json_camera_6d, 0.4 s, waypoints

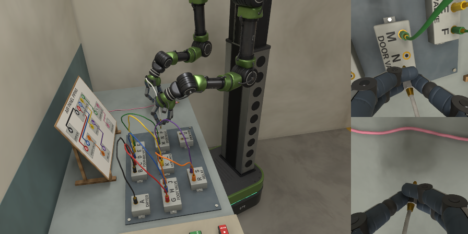R -119 -98 1530, 6 88 48, 95 -20 25, 0, tips 0 -10 144, 12 -1 143, -12 14 146. L -70 22 1248, -22 80 56, -97 -25 -3, 0, tips 0 10 145, 12 1 143, -12 -13 147. Base. Camera 822, -6 -84 -54
{"right": {"position": [-0.119, -0.098, 1.530], "rotation": [-0.316, -0.439, 0.841, 0.947, -0.198, 0.253], "gripper": 0.000, "thumb": [0.000, -0.010, 0.144], "index": [0.012, -0.001, 0.143], "middle": [-0.012, 0.014, 0.146]}, "left": {"position": [-0.070, 0.022, 1.248], "rotation": [-0.112, 0.548, -0.829, -0.969, -0.247, -0.032], "gripper": 0.000, "thumb": [0.000, 0.010, 0.145], "index": [0.012, 0.001, 0.143], "middle": [-0.012, -0.013, 0.147]}, "base": [0.000, 0.000, 0.000]}

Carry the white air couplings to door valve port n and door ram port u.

{"right": {"position": [-0.119, -0.098, 1.529], "rotation": [-0.316, -0.440, 0.840, 0.947, -0.198, 0.253], "gripper": 0.000, "thumb": [0.000, -0.003, 0.141], "index": [0.012, -0.002, 0.143], "middle": [-0.012, 0.002, 0.141]}, "left": {"position": [-0.070, 0.023, 1.247], "rotation": [-0.112, 0.548, -0.829, -0.969, -0.246, -0.032], "gripper": 0.000, "thumb": [0.000, 0.002, 0.142], "index": [0.012, 0.001, 0.143], "middle": [-0.012, 0.004, 0.139]}, "base": [-0.001, -0.003, 0.014]}
